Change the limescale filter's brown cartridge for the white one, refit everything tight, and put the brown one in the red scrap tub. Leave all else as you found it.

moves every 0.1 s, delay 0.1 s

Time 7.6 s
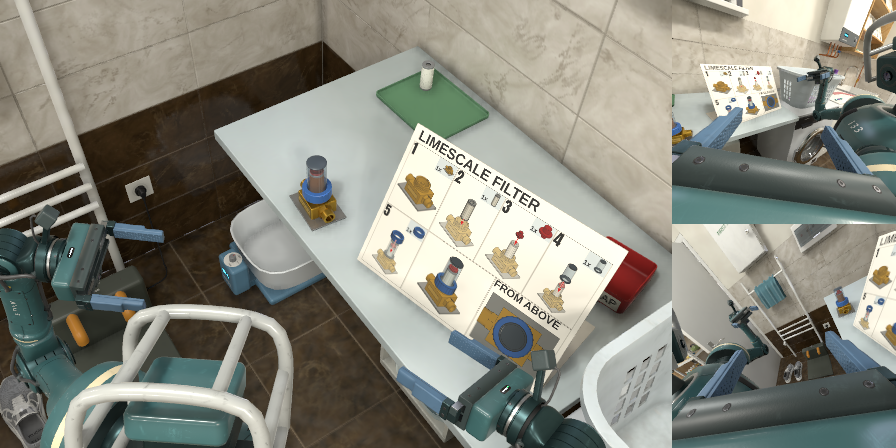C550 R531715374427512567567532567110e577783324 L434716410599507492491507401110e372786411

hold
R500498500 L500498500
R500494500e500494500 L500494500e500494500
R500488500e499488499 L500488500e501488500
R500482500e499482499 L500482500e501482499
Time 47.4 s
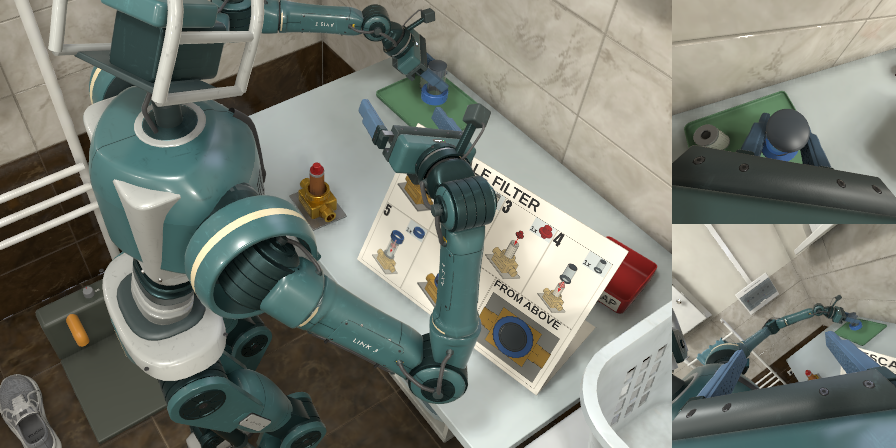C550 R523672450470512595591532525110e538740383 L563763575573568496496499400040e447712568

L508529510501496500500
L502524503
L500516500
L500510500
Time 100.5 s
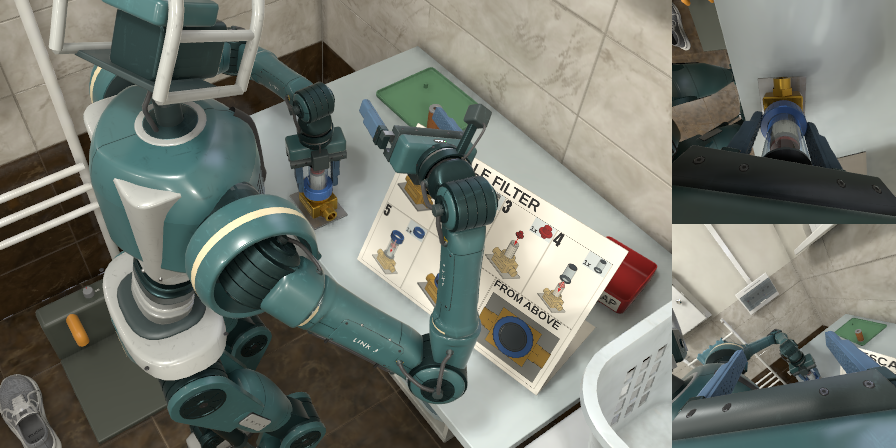C550 R523672450469512595591532526110e538740383 L490770503501600500597499524059e446729563

L498500499501542501500e503488504
L498500499501554501500
L497500499501557501500
L497500499501558501500
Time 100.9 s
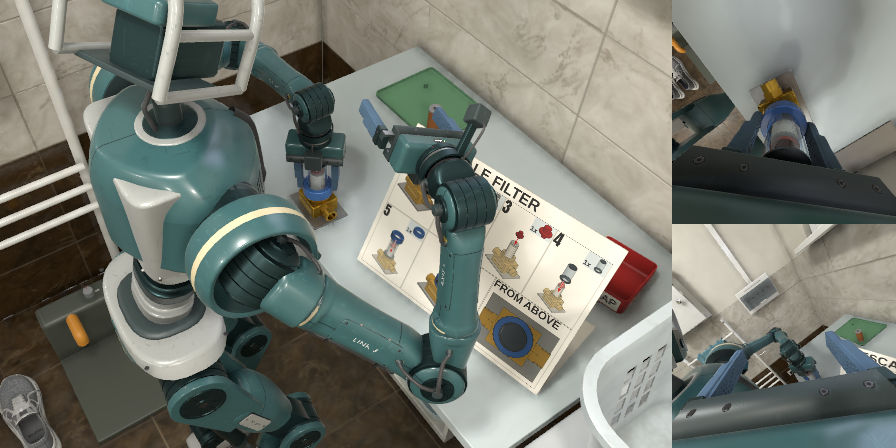C550 R523672450470512595591532526110e538740383 L490770503501600500597499475059e447726564

L497500499501558501500
L497500499501557501500
L497500499501557501500
L497500499502557502500
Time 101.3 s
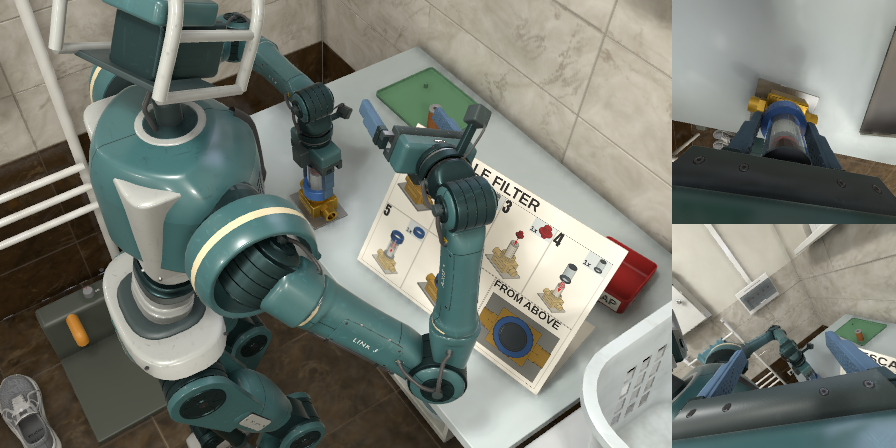C550 R523672450469512595591532526110e538740383 L490770503502600500547499412059e447722565

L497500500502558502500e504488502
L498500500502558501500
L499500500502557500500
L499500500503557500500
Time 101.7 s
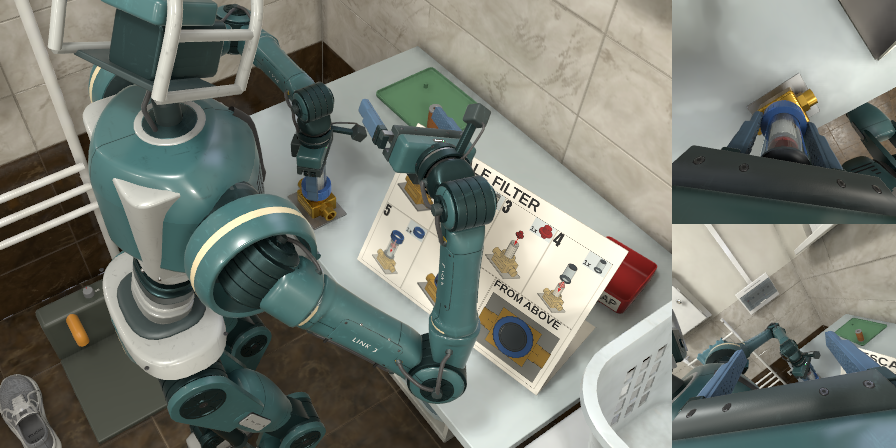C550 R523672450469512595591532526110e538740383 L490771503500600499467499406059e448718566

L500500500502556499500
L500500501502556499500
L500500501502556499500
L501500501502556499500e503487502
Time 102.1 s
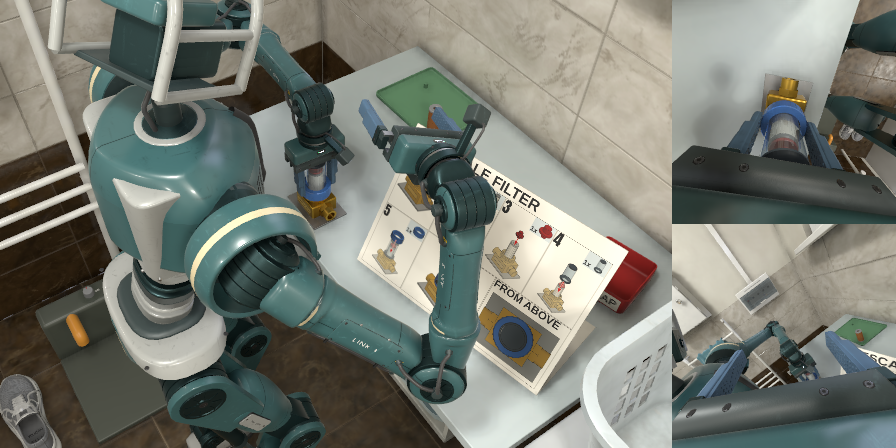C550 R523672450469512595591532526110e538740383 L489771502500600499408499460059e449715567

L501500501502557499500
L501500501501556498500
L501500500501556498500
L501500500500556499500
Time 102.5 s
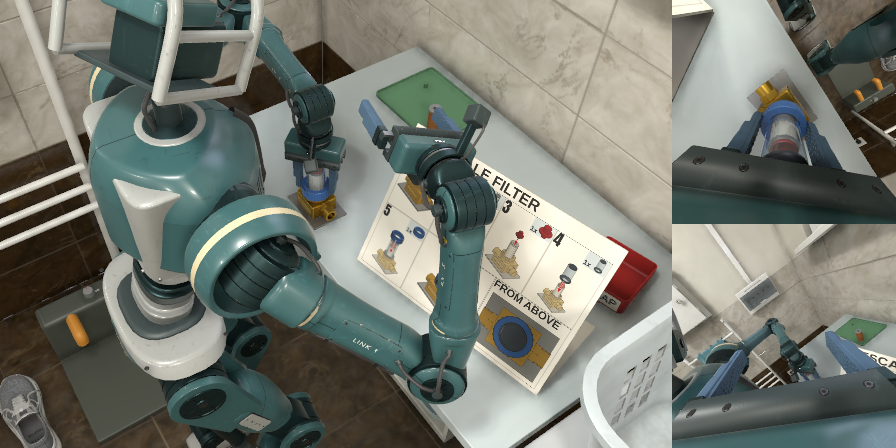C550 R523672450469512595591532526110e538740383 L489771503499600500408499540059e450711567

L501500500500557499500
L501500500500556499500
L502500500500556500500
L502500499501556500500
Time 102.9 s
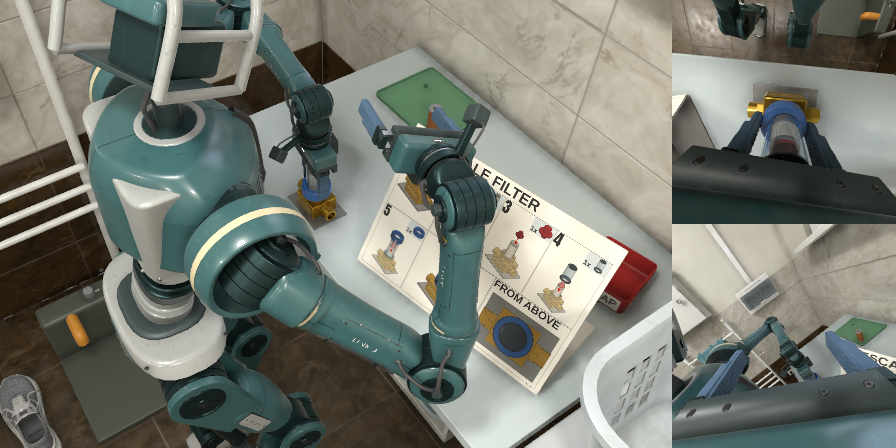C550 R522672450469512595591532526110e538740383 L489771503500600500468500595059e450708567

L502499499501556499500e503491499
L501500499501556500500
L500499499501554500500
L500499499501536500500
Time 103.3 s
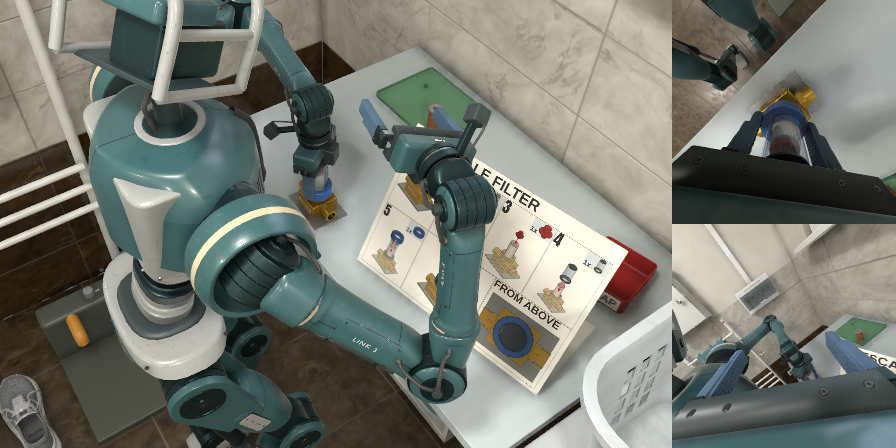C550 R523672450470512595591532525110e538740383 L489771503500600499547501588059e451705567

hold
hold
L500499498501500499500
hold
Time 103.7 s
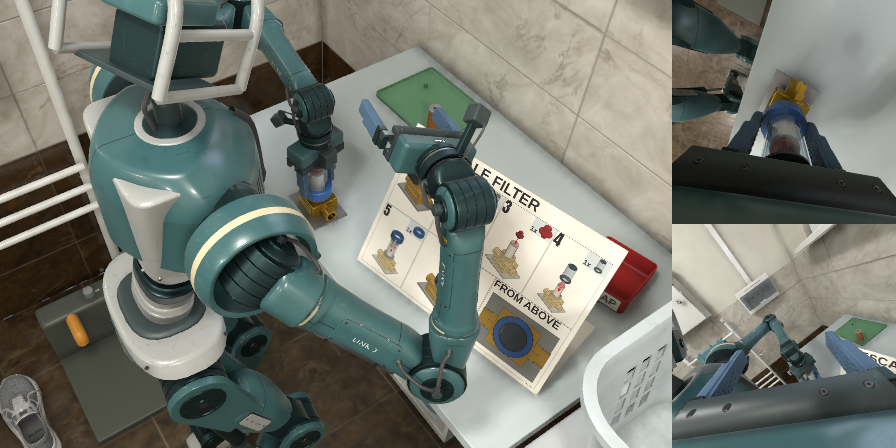C550 R523672450470512595591532526110e538740383 L490771503500600499572501569059e451704567

hold
L500500498500500499513
hold
hold
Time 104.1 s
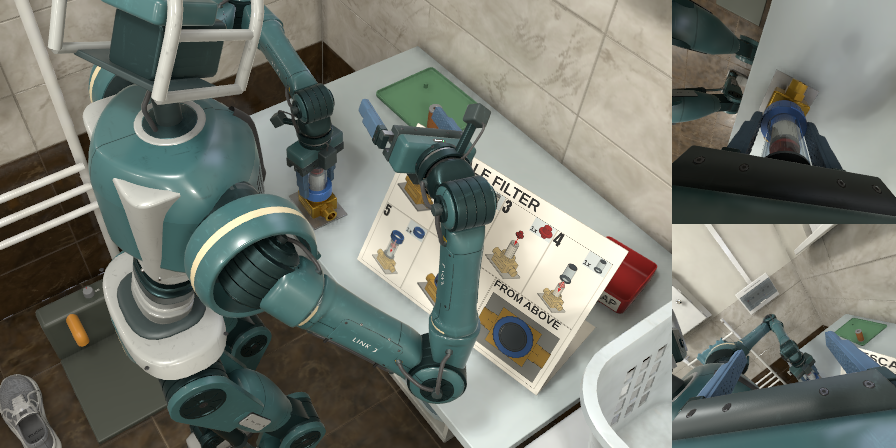C550 R523672450469512595591532526110e538740383 L489771503500600500573500569060e451704567

hold
L500500501500497500500
L500500500500479500500
L500500500499458500500
